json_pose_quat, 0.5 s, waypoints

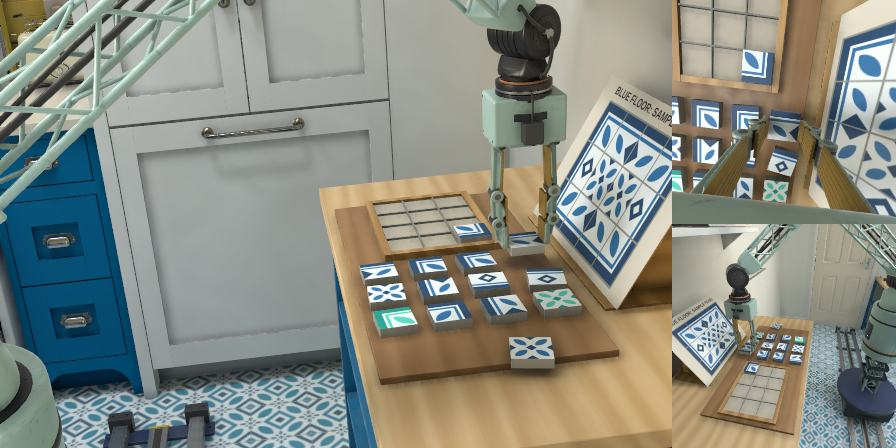R 838 467 72, 0 0 -100, 100 -3 0, 57. Camera 420 -867 667, 7 92 -38, 99 -11 -8
{"arm": {"position": [0.838, 0.467, 0.072], "rotation": [0.000, -0.717, -0.697, -0.002], "gripper": 0.057}}

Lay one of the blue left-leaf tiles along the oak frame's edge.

{"arm": {"position": [0.825, 0.512, 0.103], "rotation": [0.001, -0.815, -0.579, 0.000], "gripper": 0.052}}
